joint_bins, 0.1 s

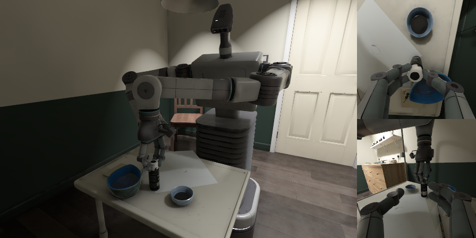R joints 95 72 -119 122 -85 -37 -119, 567 -131 123, 77 64 0, 64 -77 0, 49, tips 0 -34 146, 12 32 146, -12 32 146. L joints 102 -1 -83 59 82 -94 -122, 727 -47 92, -2 1 -100, 100 -2 -2, 18, tips 0 18 145, 12 -17 146, -12 -17 146. Torso joints 110. Camera 1128 276 380, -84 -48 -27, -49 87 -1

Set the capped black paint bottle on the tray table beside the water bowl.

128 128 128 128 128 128 128 100 128 128 128 128 128 128 128 128 128 128 128 128 128 128 128 128 38 128 130 129 128 127 128 128 127 128 128
